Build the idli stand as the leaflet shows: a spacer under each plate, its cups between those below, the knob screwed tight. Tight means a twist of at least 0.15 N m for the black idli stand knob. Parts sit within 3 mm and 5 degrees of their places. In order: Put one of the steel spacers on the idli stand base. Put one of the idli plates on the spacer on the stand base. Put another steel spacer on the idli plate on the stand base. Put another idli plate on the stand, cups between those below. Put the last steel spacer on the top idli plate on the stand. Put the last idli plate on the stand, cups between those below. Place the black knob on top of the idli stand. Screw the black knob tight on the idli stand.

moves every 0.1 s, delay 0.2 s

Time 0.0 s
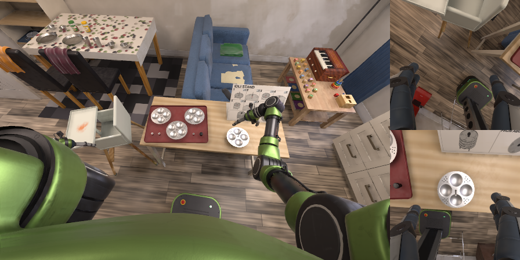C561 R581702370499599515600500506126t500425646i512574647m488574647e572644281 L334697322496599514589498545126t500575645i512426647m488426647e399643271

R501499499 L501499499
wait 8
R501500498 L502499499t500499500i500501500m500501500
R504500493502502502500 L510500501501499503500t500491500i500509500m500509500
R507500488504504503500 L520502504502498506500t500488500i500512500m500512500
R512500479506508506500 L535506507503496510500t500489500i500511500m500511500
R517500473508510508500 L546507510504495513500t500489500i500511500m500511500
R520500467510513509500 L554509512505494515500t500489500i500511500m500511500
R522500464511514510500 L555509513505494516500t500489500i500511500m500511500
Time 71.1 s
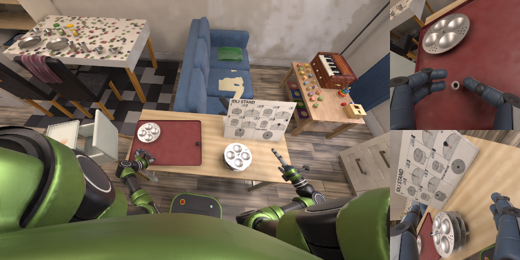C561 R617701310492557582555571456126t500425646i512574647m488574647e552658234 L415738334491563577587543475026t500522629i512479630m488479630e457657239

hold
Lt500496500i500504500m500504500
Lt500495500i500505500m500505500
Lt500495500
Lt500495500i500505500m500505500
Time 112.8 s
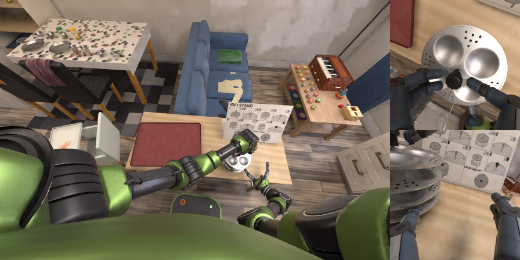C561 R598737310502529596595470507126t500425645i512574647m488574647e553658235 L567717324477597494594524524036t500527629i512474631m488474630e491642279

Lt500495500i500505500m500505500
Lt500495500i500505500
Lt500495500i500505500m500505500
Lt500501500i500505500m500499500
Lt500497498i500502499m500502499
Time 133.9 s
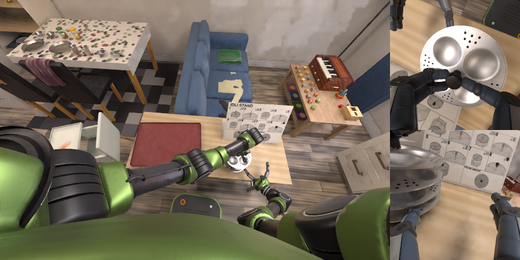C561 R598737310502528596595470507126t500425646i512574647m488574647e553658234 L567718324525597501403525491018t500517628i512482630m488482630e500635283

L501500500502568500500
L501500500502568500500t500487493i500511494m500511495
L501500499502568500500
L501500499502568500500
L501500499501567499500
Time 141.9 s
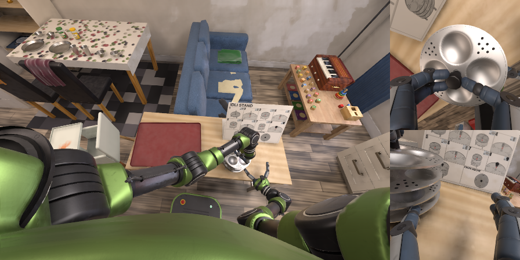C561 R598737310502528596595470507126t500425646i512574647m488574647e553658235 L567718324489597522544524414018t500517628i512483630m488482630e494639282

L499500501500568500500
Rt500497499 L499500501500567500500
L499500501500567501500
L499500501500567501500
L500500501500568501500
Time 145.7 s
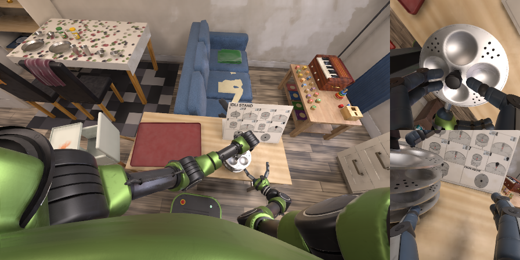C561 R598737310502528596595470507126t500425645i512574647m488574647e553658234 L567719324482597484572524566037t500527630i512474631m488473631e492642278

L499500499500467500500
L499499499500456500500
L499499500500446500500
Rt500498499 L499499500501439500500
L499499500501435501500
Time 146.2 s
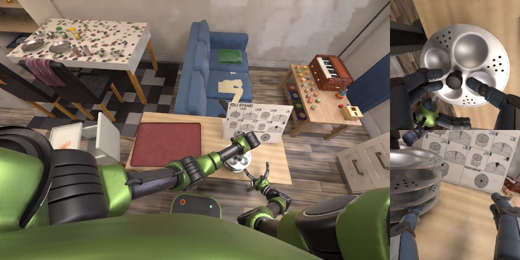C561 R598737310502528596595470507126t500425645i512574647m488574647e553658234 L567719324489597478545525586037t500527630i512474631m488473631e492641278

L499499500500433501500
L499499500500433500500
L499499500500433500500
L499499500501433501500
Rt500497500 L499499500500433501500
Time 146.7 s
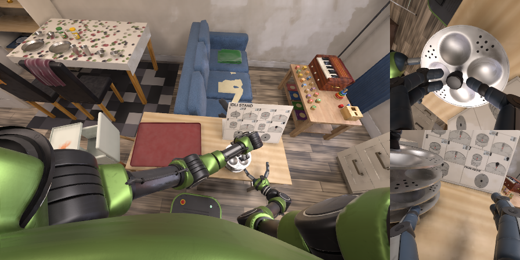C561 R598737310502528596595470507126t500425645i512574647m488574647e553658234 L567718324512597478454525585037t500527630i512474631m488473631e496639280

L499500499500433501500
L499499499500433500500
L499499499500433500500
Rt500498498 L498499500499433500500
L499499500499433500500
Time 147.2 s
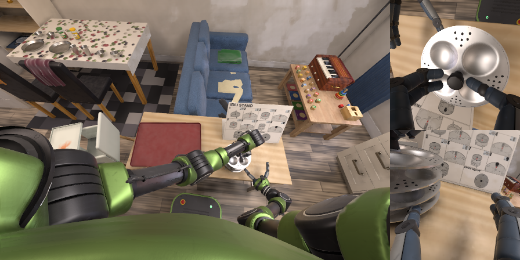C561 R598737310502528596595470507126t500425646i512574647m488574647e553658235 L567718324524597502403525495037t500527630i512474631m488473631e499635282

L499500500499433500500
L499500500499433500500
Rt500497498 L499500499499433500500
L499499499500433500500
L499499499500433500500
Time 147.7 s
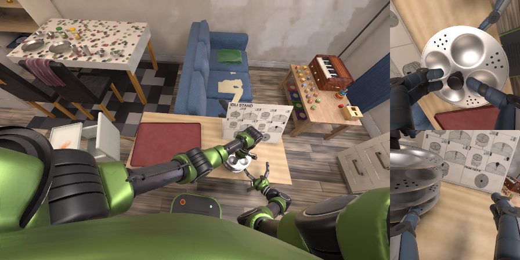C561 R598737310502528596595470507126t500425645i512574647m488574647e553658234 L567718325512597521454524415037t500527630i512474631m488473631e499634284

L499499499500433500500
L499500500499433499500
L499500500500433499500
Rt500498500 L499500500500433499500
L499500499500433500500
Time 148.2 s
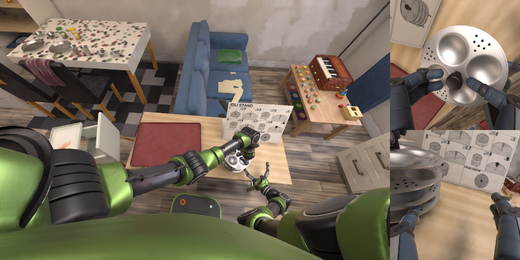C561 R598737310502528596595470507126t500425645i512574647m488574647e553658234 L567718325489597522540525412037t500527630i512474631m488473631e496638283

L499499499500434499500
L499499499500439499500
L500500499500446499500
L500499499501458499500
L500500499501469500500t500496500i500504500m500505500
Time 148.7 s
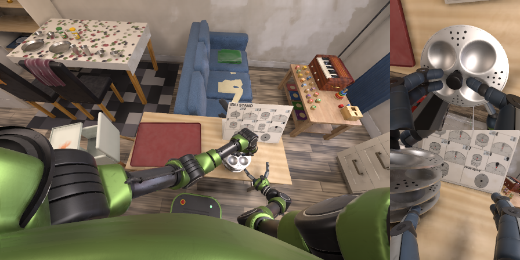C561 R598737310502528596595470507126t500425646i512574647m488574647e553658235 L566718325476597503596525487037t500527630i512474631m488473631e492641280

L499500499501481500500t500495500i500505500
L499500499500491500500t500495500i500505500m500505500
Lt500495500i500505500m500505500
Lt500495500i500505500m500505500
Lt500495500i500505500m500505500
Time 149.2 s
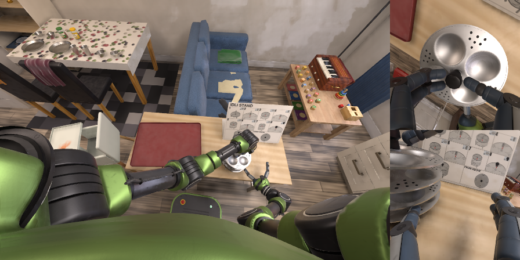C561 R598737310502528596595470507126t500425646i512574647m488574647e553658235 L567718324477597493592524531028t500523630i512478631m488478631e491642279

Lt500500499i500505500m500505500
Rt500497498 Lt500497498i500502499m500502499
L499500500t500491495i500506497m500506497
Lt500485492i500509495m500509495
L500499500500502500500t500484490i500510494m500510494
Rt500497499 L499500500500509500500t500485491i500511494m500511494
L499500500500519500500m500512494
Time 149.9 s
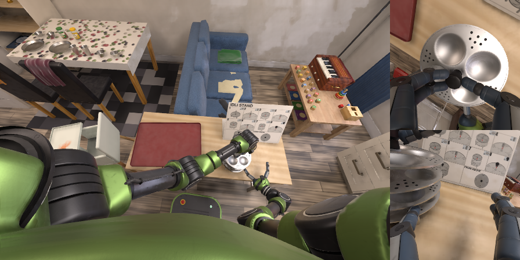C561 R598737310502528596595470507126t500425645i512574647m488574647e553658234 L567718324477597492592524531019t500518629i512482630m488483631e491642279

L499500499500532500500t500486492
L499500499500543500500
L499500499500554499500
L499500499499562499500
L499500500499566499500
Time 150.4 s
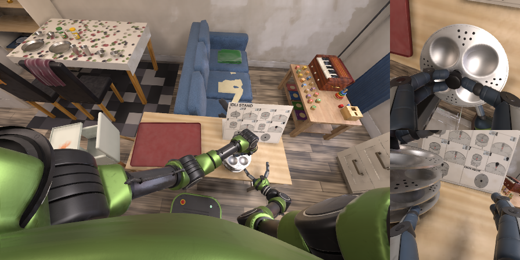C561 R598737310502528596595470507126t500425645i512574647m488574647e553658235 L567719324475597501597525498018t500517628i512482630m488482630e492641280

Rt500498499 L499500500499567500500
L499500500499567500500
L499500500499568500500
Rt500497499 L499500501499568500500
L499500501499568500500
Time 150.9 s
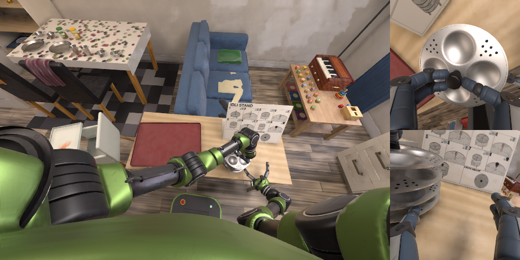C561 R598737310502528596595470507126t500425645i512574647m488574647e553658235 L567719325486597521553525419018t500517628i512482630m488482630e495639282

L499500501499567500500
L499500501499567500500
L499500501500567501500
L499500501500568501500
L500500501500568501500
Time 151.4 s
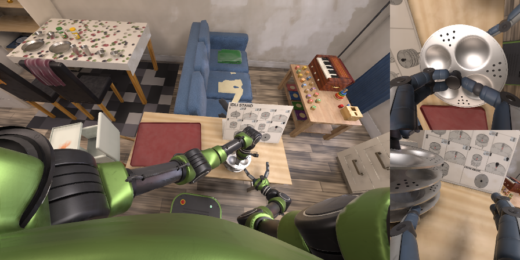C561 R598737310502528596595470507126t500425646i512574647m488574647e553658235 L567719325512597522458525413018t500518628i512482630m488482630e498635284

L500500501500568501500
L500500501501567501500
L500500500501567501500
Rt500496499 L500500500501568501500
L500500500501568500500t500487493m500512494
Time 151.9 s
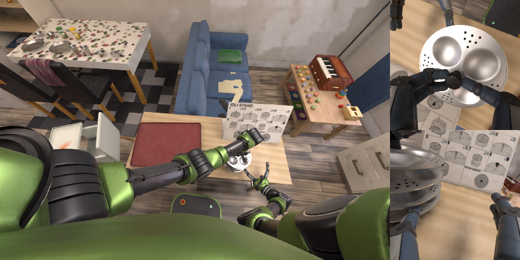C561 R598737310502528596595470507126t500425646i512574647m488574647e553658234 L567719324525597504405525482018t500518628i512482630m488482630e500634283

Rt500496498 L500500499501568500500
L500500499501568500500
L500500499501568500500
L500500499501568499500
L500500499501568499500
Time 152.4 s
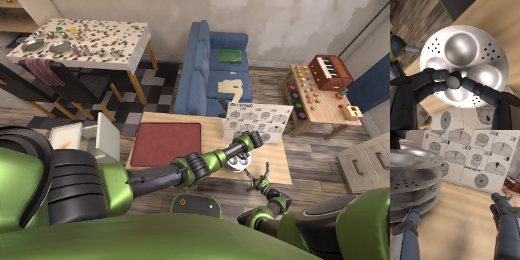C561 R598737310502529596595470507126t500425646i512574647m488574647e553658234 L567719324514597479443525578018t500518628i512482630m488483630e497637280

L500500499501567499500
L500500499501561499500
L500500499501553499500
Rt500498499 L500500499501542499500
L500500499501532499500
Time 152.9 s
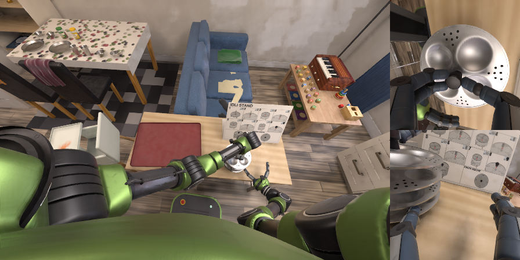C561 R598737310502528596595470507126t500424645i512574647m488574647e553658234 L567719324490597477536525590018t500518628i512482630m488483630e493641278

L500500499500519499500
hold
hold
hold
hold
